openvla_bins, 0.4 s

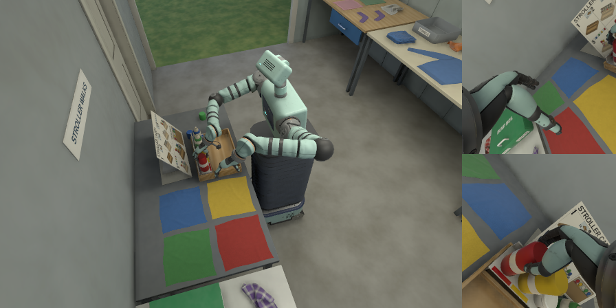R -170 22 1531, 6 62 78, -94 29 -16, 42, tips 13 12 104, 17 67 105, 3 68 105. L -14 85 1178, 7 63 77, 97 -22 10, 81, tips 13 10 103, 18 -89 104, 3 -90 105. Base. Camera 1356, -7 -64 -77

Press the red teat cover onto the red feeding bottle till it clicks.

128 129 130 128 128 128 90 126 107 136 128 141 131 127 136 130 128 128 128 128 128 128 255 128 128 128 128 128 128 128 128 128 128 128 128
